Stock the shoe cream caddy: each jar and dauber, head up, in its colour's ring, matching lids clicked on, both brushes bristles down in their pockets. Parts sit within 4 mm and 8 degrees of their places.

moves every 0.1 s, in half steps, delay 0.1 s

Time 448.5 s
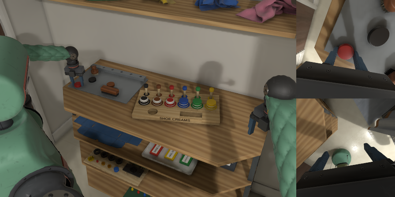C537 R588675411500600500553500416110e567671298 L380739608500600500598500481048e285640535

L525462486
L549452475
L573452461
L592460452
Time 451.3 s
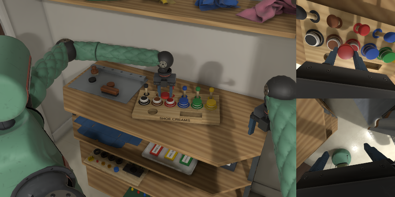C537 R588675411500600500554500416110e567670298 L516723546500600500598500482048e390657566

L520520497
L504504499
hold
hold
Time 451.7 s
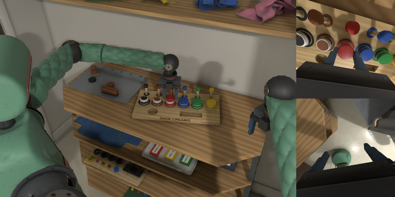C537 R588674411500600500554500416110e567671298 L519726546501600500598499482048e393659565

hold
hold
L498498501
hold
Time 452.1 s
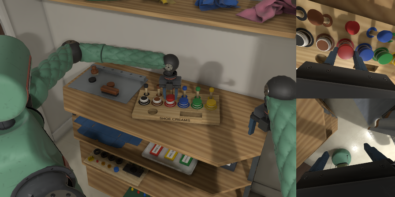C537 R588675411500600500553500415110e567671298 L519726546501600500598499482048e393659565

hold
hold
L496502495
L495506494
L496510495
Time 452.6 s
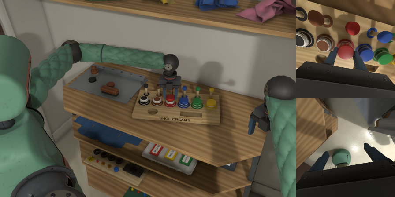C537 R588675411500600500554500416110e567671298 L518727546501600500598499482048e393659565

L499510498
L499510498
L499506498501500502510
hold
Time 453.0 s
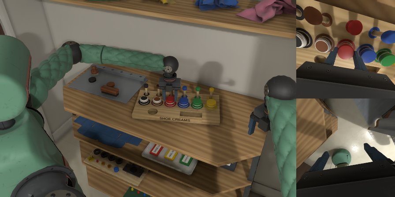C537 R588675411500600500553500416110e567671298 L518729546501600500598500482048e393660565

hold
hold
L497496500
L497484500
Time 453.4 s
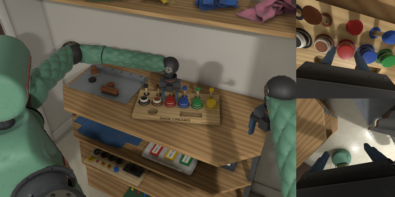C537 R588675411500600500554500416110e567671298 L518729546500600501598500482058e393660565

L499472498
L499474498
L499486498
L499494498
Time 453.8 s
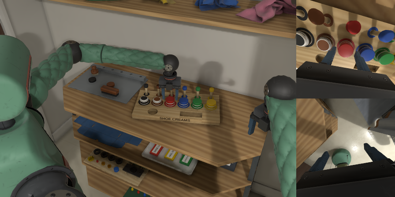C537 R588675411500600500554500416110e567671298 L518726546500600501598500482058e393659565

L499496498500500500462
hold
hold
hold
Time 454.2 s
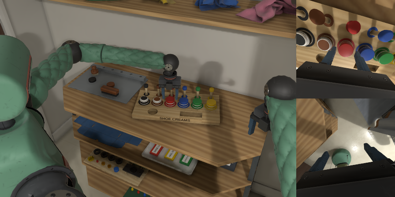C537 R588675411500600500553500416110e567671298 L518726546500600501598500482046e393659565

hold
hold
L499498498
L499504498
L499510498
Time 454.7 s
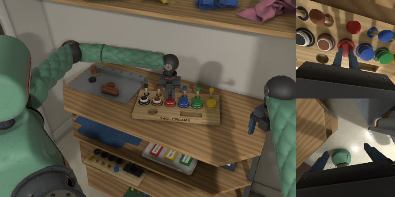C537 R588675411500600500553500416110e567671298 L518726546500600501598500482020e393659565

L499516498
L499522498
L499530498
L497534500
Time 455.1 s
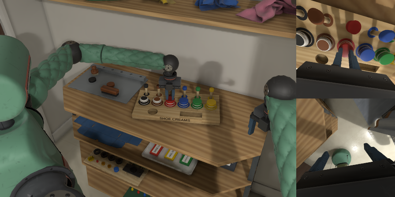C537 R588674411500600500554500416110e567671298 L518727546500600501598500482020e393660565

L497534500
hold
hold
hold
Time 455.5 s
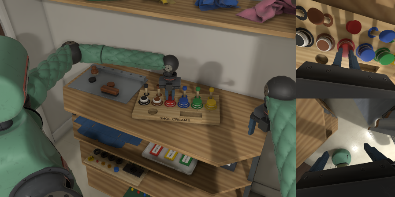C537 R588675411500600500554500416110e567671298 L518727546500600501598500482020e394660565

L497518500e509504498
L497502500e507498499
L499496498e507498499
L496488501
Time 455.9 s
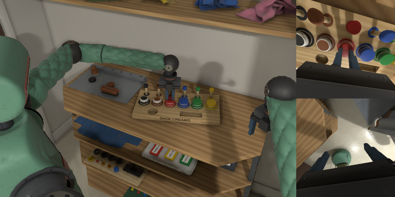C537 R588675411500600500553500416110e567671298 L518727546499600500598501482020e394659565

L479468509
L457448523500500497540
L434444539500500497540
L420452550500500500540
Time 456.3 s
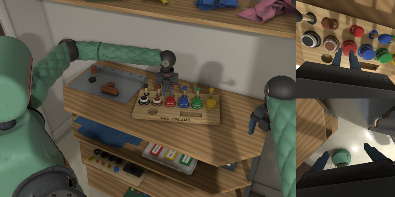C537 R588674411500600500554500416110e567671298 L511719551501600501598499482045e384656567

L416462555e428480505
L413466557
L414476556
L412486556
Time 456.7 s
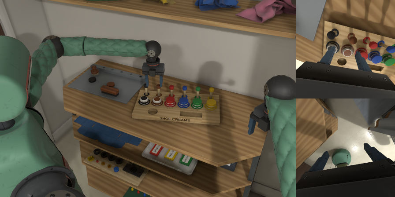C537 R588674411500600500553500415110e567671298 L494712562500600501598500482063e367652567

L407492559
L408494558500502500500
L408500558e429492489
L408508558
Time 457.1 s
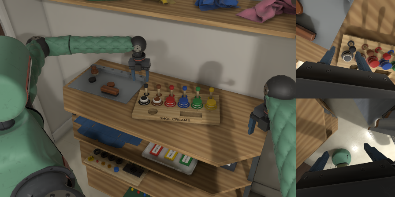C537 R588674411500600500553500416110e567671298 L475712575500600500598500481063e348650565

L413518554
L415530553
L415536553
L415540553
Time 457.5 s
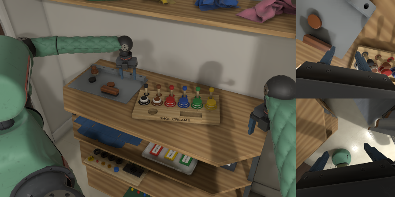C537 R588674411500600500553500416110e567671298 L457718586500600500598500481063e333650561

L415540553500500500500
L416538552
L416538552
L422540550
